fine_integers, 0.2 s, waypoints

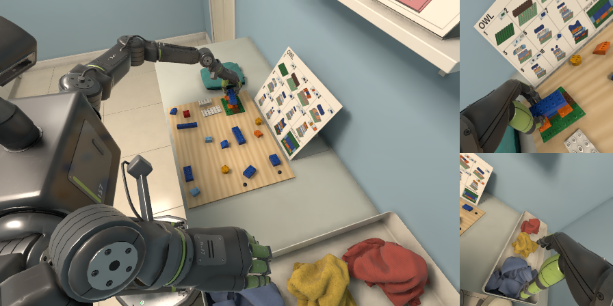R 370 -260 414, 0 0 -100, 100 0 0, 96, tips 15 -12 123, 21 106 124, 4 106 125, -13 107 122, -28 104 102. L 513 560 80, 0 0 -100, -100 -2 0, 26, tips 15 -26 124, 24 -66 125, 6 -67 125, -10 -42 56, -22 -42 51. Base. Camera 377 -349 820, 7 59 -80, 99 -16 -3
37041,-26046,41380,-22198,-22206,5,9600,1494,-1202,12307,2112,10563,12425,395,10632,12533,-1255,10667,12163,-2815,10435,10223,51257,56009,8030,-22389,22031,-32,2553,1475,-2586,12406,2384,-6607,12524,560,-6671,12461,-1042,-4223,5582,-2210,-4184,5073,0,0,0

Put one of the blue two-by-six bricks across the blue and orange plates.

37037,-26047,41409,-22199,-22208,4,9600,1492,-1200,12307,2113,10562,12425,393,10631,12533,-1256,10666,12164,-2816,10434,10224,51361,56425,7503,-23188,21148,-36,1093,1832,-5680,11219,2195,-4921,11938,525,-5245,11875,-1064,-4246,5567,-2154,-4141,5100,1,-7,-1
